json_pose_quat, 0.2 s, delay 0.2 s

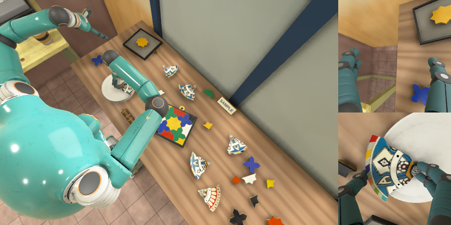R 422 120 855, 1 0 -100, -68 73 0, 88, tips 0 -56 146, 12 50 146, -12 49 146. L 542 433 993, 61 24 -76, -13 -91 -40, 126, tips 0 75 145, 12 -74 147, -12 -74 147. Base. Camera 263 -365 1636, 23 23 -94, 66 -75 -3
{"right": {"position": [0.422, 0.120, 0.855], "rotation": [0.003, -0.365, 0.931, 0.000], "gripper": 0.088, "thumb": [0.000, -0.056, 0.146], "index": [0.012, 0.050, 0.146], "middle": [-0.012, 0.049, 0.146]}, "left": {"position": [0.542, 0.433, 0.993], "rotation": [0.172, -0.929, 0.128, -0.303], "gripper": 0.126, "thumb": [0.000, 0.075, 0.145], "index": [0.012, -0.074, 0.147], "middle": [-0.012, -0.074, 0.147]}, "base": [0.000, 0.000, 0.000]}

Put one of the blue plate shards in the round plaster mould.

{"right": {"rotation": [0.004, -0.364, 0.931, -0.001], "gripper": 0.096, "thumb": [0.000, -0.061, 0.145], "index": [0.012, 0.049, 0.146], "middle": [-0.012, 0.057, 0.146]}}
